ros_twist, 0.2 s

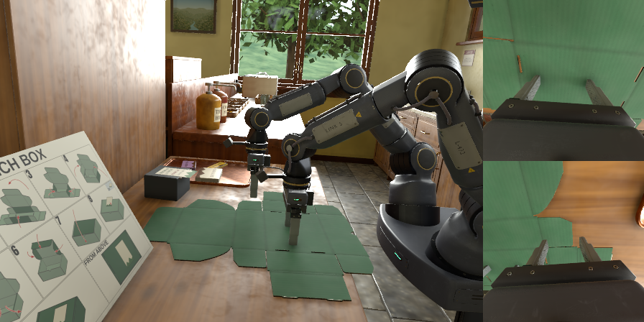R 574 -106 44, 0 8 -100, 0 -100 -8, 63. L 478 99 15, 1 0 -100, 0 -100 0, 92. Base. Camera 604 945 419, 1 -97 -26, -100 -3 5

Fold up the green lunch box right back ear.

right_twist: {linear: {x: 0.003, y: 0.025, z: -0.093}, angular: {x: 0.03, y: -0.03, z: 0.00}}
right_gripper: {position: 0.063}
left_twist: {linear: {x: -0.001, y: 0.000, z: -0.024}, angular: {x: 0.00, y: 0.00, z: 0.00}}
left_gripper: {position: 0.092}
cmd_vel: {linear: {x: 0.000, y: 0.000}, angular: {z: 0.00}}
